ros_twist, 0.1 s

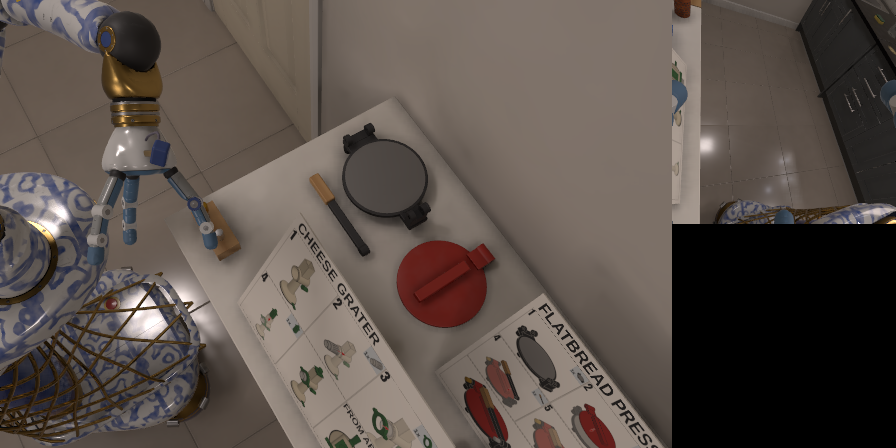R 286 -243 419, -44 -74 -50, -86 51 0, 142, tips 0 -82 147, 71 41 147, -71 41 147. Base. Camera 316 -598 1162, 24 30 -92, 82 -57 3

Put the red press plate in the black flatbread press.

twist: {linear: {x: 0.000, y: 0.000, z: 0.000}, angular: {x: 0.00, y: 0.00, z: 0.00}}
gripper: {position: 0.142}
thumb: {thumb_x: 0.000, thumb_y: 0.000, thumb_z: 0.000}
index: {index_x: 0.000, index_y: 0.000, index_z: 0.000}
middle: {middle_x: 0.000, middle_y: 0.000, middle_z: 0.000}
cmd_vel: {linear: {x: 0.057, y: -0.240}, angular: {z: 0.00}}
